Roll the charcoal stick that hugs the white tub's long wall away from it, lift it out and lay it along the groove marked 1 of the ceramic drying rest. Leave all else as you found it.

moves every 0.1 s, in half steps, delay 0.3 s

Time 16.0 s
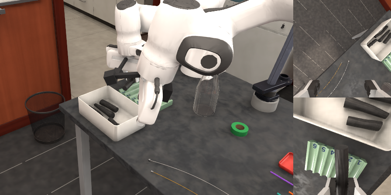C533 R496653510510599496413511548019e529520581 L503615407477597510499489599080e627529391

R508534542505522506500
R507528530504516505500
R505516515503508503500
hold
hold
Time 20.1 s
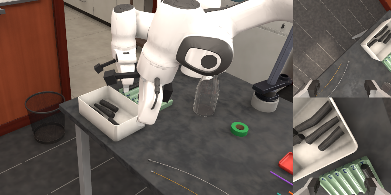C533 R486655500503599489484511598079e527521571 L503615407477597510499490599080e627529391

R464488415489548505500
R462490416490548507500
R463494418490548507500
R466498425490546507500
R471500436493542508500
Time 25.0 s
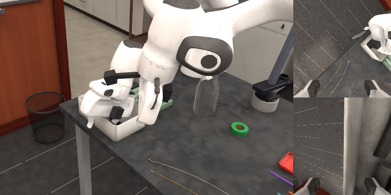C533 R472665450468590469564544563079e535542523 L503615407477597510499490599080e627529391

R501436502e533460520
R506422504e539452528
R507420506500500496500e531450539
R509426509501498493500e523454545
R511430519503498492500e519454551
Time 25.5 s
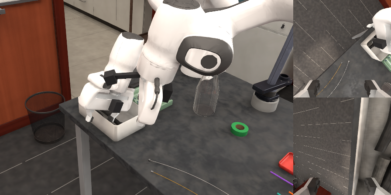C533 R471656449468590469564544563079e539537526 L503615407477597510499490599080e627529391

R517430523503498492500
R519440527501498493500
R519450527502498495500
R518462525502500495500
R515470519500500496500
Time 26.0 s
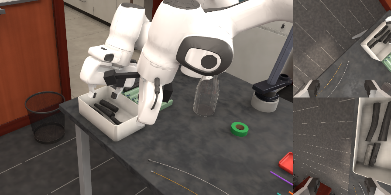C533 R475635453474592469566540564079e545524539 L503615407477597510499490599080e627529391

R509484511
hold
hold
hold
hold
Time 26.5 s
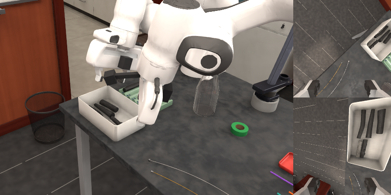C533 R479626458477592469566538565079e550518548 L503615407477597510499490599080e627529391

hold
hold
hold
hold
hold
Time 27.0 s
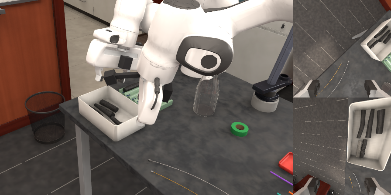C533 R479626458478593469566537565079e550518548 L503615407477597510499490599080e627529391

hold
hold
hold
hold
hold
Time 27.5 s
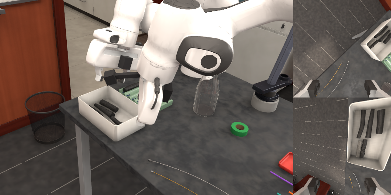C533 R479626458478593469566537565079e550518548 L503615407477597510499490599080e627529391

done
